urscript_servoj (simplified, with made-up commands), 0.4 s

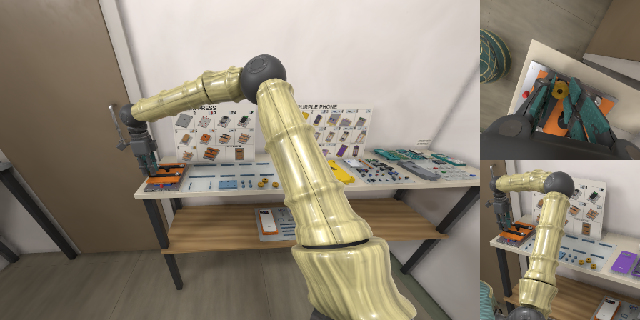R joints 131 18 46 83 -45 -73 154, 830 -66 65, 0 1 -100, 92 -39 -1, 24. Torso joints 408. Base. Head -35 28. Camera 125 -52 432, 72 -50 -48, -57 -82 0
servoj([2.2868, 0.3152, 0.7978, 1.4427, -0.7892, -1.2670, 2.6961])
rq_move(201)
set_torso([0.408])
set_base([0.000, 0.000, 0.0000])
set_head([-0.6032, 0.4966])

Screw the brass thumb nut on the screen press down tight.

servoj([2.2882, 0.3136, 0.7969, 1.4401, -0.7866, -1.2713, 2.7186])
rq_move(178)
set_base([0.000, 0.000, -0.0001])
